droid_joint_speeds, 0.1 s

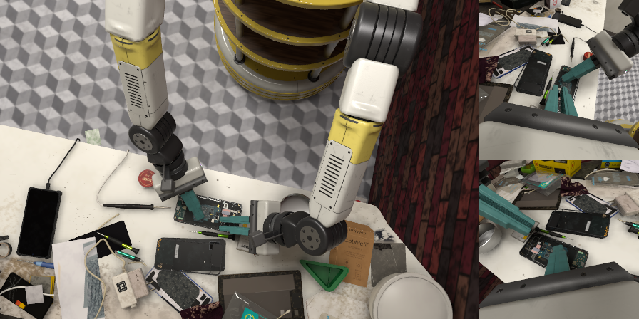R joints 13 61 4 85 88 21 47, 810 -129 22, 57 42 -70, 60 -80 0, 0. L joints -7 75 -14 47 56 61 73, 820 -55 69, 12 -69 -72, -99 -17 0, 8. Camera 778 -36 1047, -11 -2 -99, -21 98 0

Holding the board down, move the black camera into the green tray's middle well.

[0.00, 0.00, 0.00, 0.00, 0.00, 0.00, 0.00, 1.00, 0.00, -0.31, -0.02, 0.62, 0.22, -0.61, 0.08, 0.95]
